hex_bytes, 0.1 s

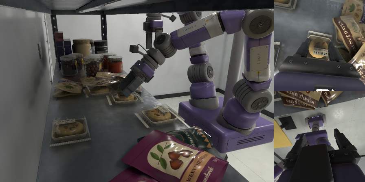R 77 137 984, 0 100 0, -32 0 95, 94. L -46 257 733, -68 70 -20, -29 0 96, 61. Camera 1549, 0 34 94, 100 -1 0

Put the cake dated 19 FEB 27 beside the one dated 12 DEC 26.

80080080080080080000084F7E984F8127F87ED5AA
